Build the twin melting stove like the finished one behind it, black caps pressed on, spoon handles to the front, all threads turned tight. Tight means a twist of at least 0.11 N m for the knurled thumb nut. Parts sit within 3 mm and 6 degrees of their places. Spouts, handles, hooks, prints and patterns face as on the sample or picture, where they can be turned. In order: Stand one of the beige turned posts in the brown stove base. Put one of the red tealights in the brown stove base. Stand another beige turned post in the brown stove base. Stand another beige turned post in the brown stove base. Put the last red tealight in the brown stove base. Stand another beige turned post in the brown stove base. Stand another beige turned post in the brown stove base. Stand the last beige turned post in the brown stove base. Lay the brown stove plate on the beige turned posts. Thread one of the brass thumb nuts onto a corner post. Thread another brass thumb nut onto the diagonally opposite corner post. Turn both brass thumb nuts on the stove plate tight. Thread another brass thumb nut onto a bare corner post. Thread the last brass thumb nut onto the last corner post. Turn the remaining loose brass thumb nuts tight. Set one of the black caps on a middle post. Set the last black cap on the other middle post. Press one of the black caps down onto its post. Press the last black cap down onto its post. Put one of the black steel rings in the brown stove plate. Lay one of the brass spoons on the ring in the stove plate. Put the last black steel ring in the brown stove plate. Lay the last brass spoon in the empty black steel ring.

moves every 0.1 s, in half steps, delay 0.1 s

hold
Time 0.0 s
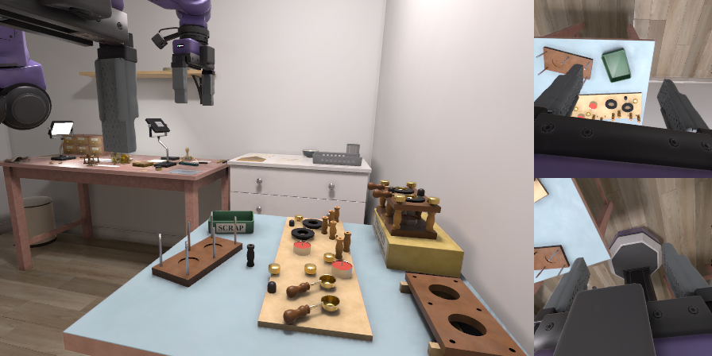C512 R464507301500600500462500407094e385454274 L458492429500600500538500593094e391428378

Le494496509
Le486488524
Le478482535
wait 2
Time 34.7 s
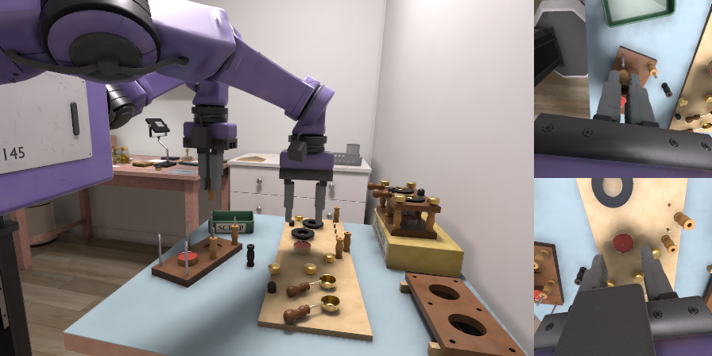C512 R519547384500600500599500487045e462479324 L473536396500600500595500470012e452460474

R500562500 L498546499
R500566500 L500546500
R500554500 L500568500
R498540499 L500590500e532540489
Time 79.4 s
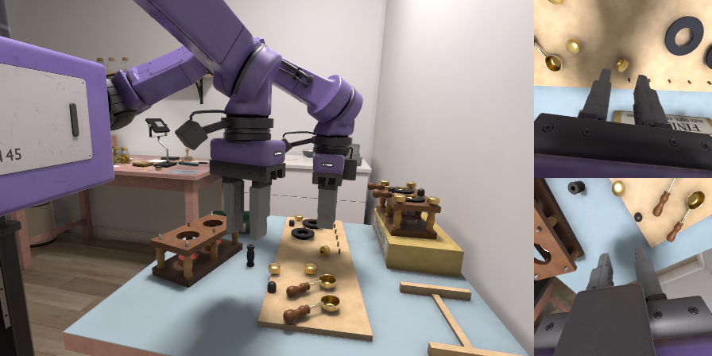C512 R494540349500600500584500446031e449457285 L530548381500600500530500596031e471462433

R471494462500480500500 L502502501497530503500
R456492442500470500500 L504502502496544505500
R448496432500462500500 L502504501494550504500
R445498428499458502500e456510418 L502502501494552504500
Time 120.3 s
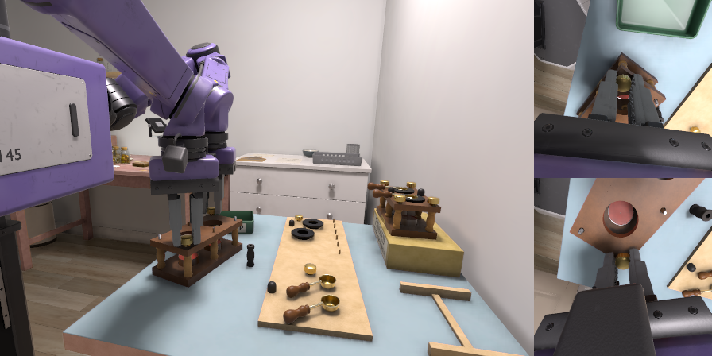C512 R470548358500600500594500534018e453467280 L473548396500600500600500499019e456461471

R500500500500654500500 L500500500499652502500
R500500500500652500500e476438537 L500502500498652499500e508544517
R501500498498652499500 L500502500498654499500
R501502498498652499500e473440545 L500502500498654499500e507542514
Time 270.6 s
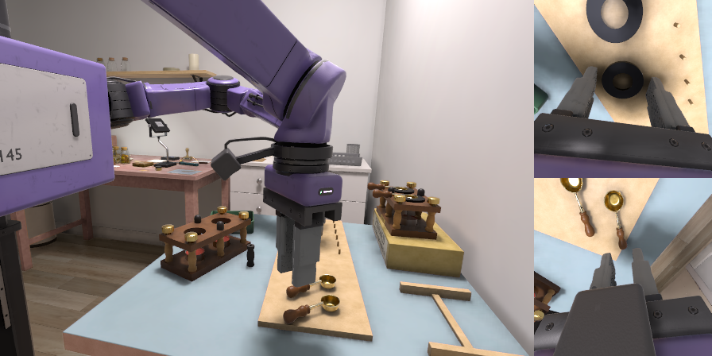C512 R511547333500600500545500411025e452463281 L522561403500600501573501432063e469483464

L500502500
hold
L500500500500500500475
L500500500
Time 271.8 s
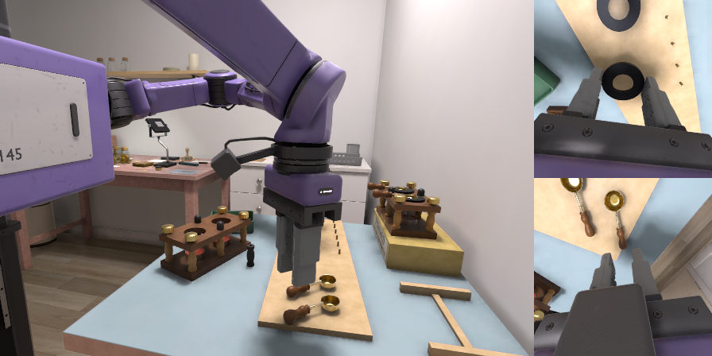C512 R511547333500600500545500411025e452463281 L520548402500600500573500432051e468479466

L377456461e473468525
L362482456499500502500e477478520
L358494454e483478514
L358500454e487476505
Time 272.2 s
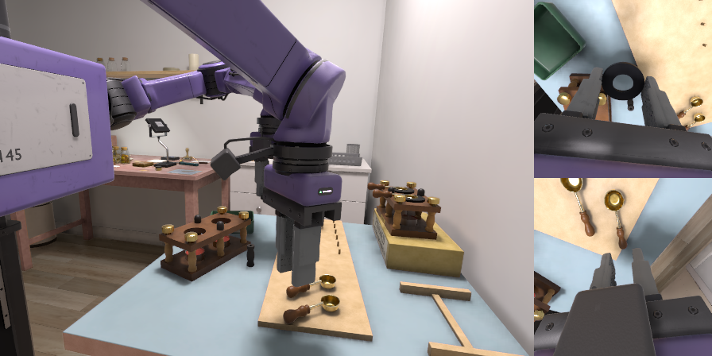C512 R511547333500600500545500411025e452463281 L505540397501600500573500432051e463473469

L370500457e493478497
L393500466
L423500475
hold
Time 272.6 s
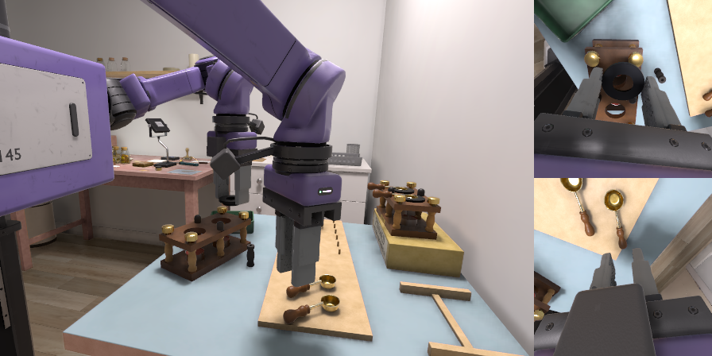C512 R511547333500600500545500411025e452463281 L484540390501600500573499432051e462469470

L481502493
hold
hold
hold
R500522500 L501526498
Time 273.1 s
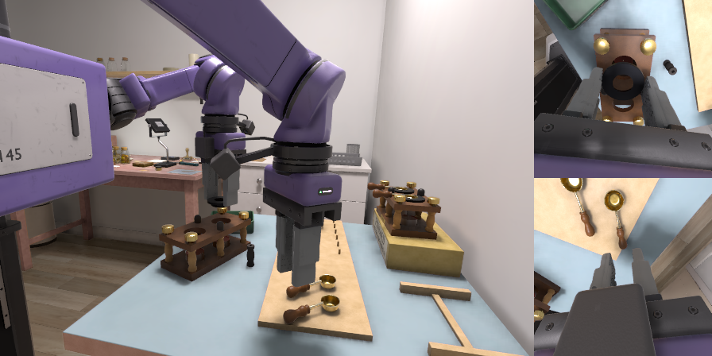C512 R511547333500600500545500411025e452463281 L479540388500600500573500432051e462468469

R500546500 L503548499
R499566502 L503556499
R499572502e516536503 L503544499
R499562502 L500528500
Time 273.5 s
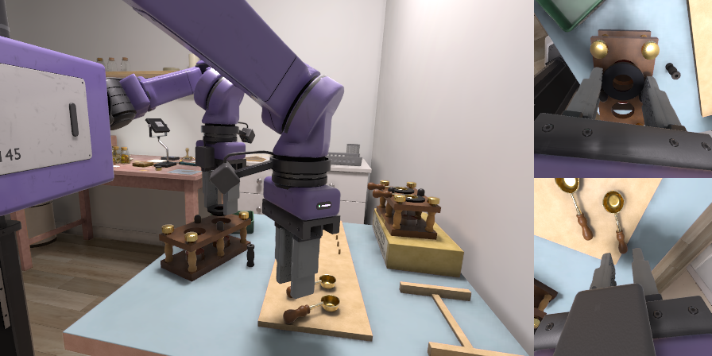C512 R511553333500600500545500411025e453465282 L479546388500600500573500432051e463470468

R497550501 L498518499
R500532500
R500518500 L500504500
hold
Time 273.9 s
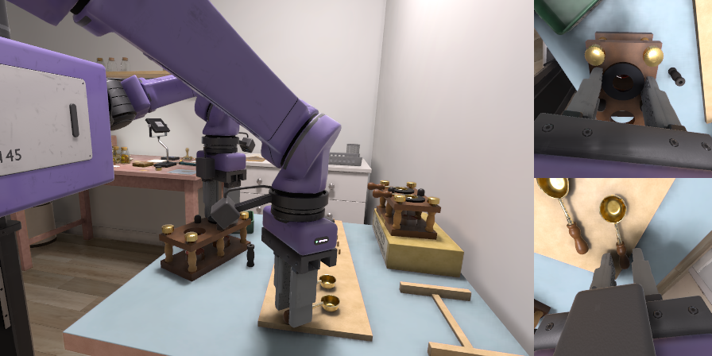C512 R510561334500600500545500411025e455470283 L479550388500600500573500432051e464472468

R500504500
hold
R500500500500500500481 L500500500500500500512
hold
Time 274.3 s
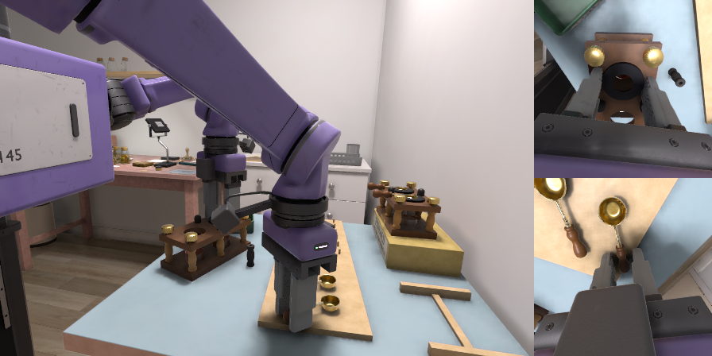C512 R511563334500600500545500411025e455470283 L479550388500600500573500432051e464472468

hold
hold
Re500510491
Re501526478
Re500542467
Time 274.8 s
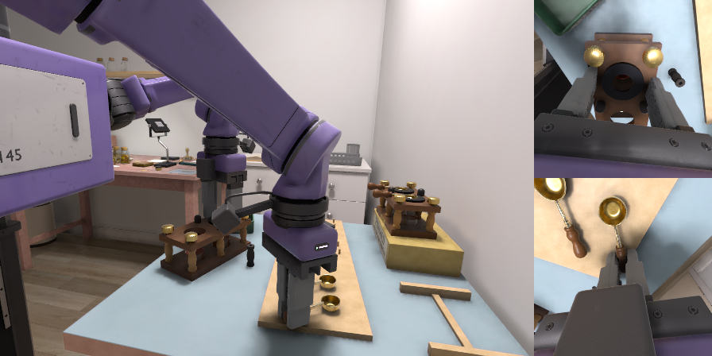C512 R511563334500600500545500411012e455471283 L479550388500600500573500432063e464472468

R500500500e501552465
R501478498e495538467 L498486499
R500434500e489500477 L498458499e491488505
R492398512500508500500e483460490 L514436509
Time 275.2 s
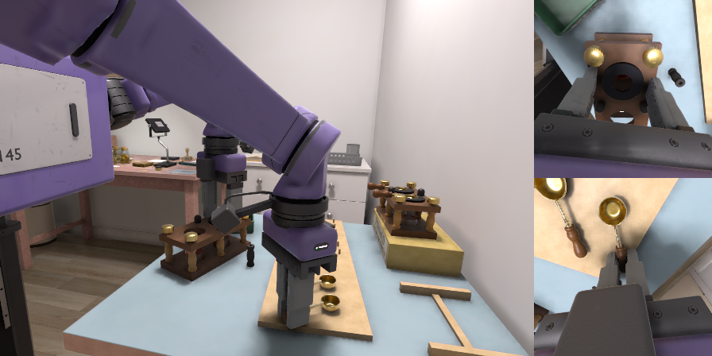C512 R511562334500600500545500411012e455478278 L479550388500600500573500432063e464472468

R476380533502522501500e481434507 L541428526
R455400563501536503500e486430525 L571442546
R436434590501546503500e494438541 L596464560
R427468605500550504500e500448553 L609484568
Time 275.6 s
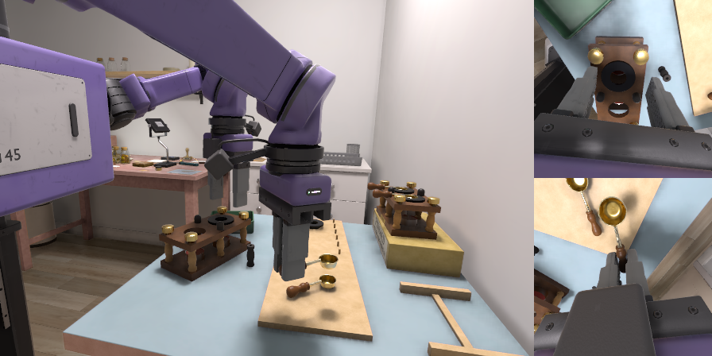C512 R508546337500600501537501407012e453470278 L484540391500600500573500432063e461469471

R424488610502552505500e503456561 L615496571
R423498608502552505500e503460565 L615500571
R425500604502552505500e503464570 L615500571
R426500602502552505500e499466572 L615500571
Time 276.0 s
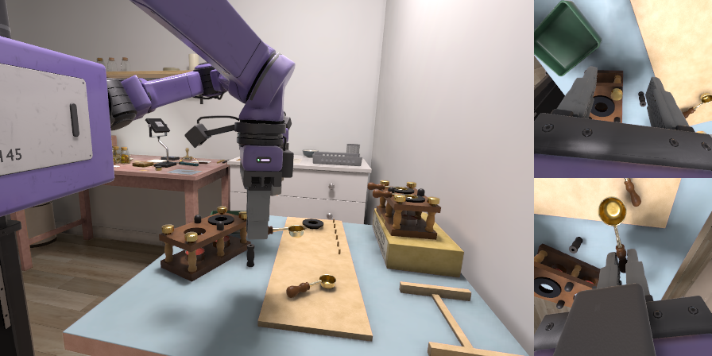C512 R496542354498600501510501401012e453462287 L501538402499600500573500432063e460472474

R428500603502552505500e497466578 L617502572
R427500605500554504500e494468583 L612514567
R423500608500554504500e490470588 L601532562
R422500611500552504500e486474593 L579550548
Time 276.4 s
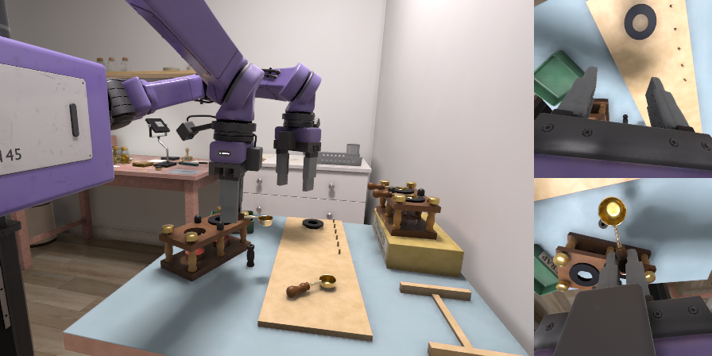C512 R485542371496600502481502402012e453457299 L519538413499600500573500432063e461475473

R418500614500550504500e484480596 L550558530
R424498606500544504500e486490586 L526550514
R436498591501536503500e489496572 L509532504
R453500564501524503500e490498550
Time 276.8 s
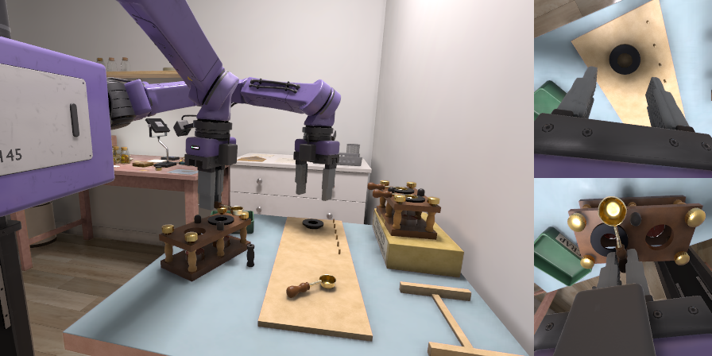C512 R473542388495600503455500411012e450453314 L530546419499600500573501432063e464480471

R472500536
hold
hold
hold
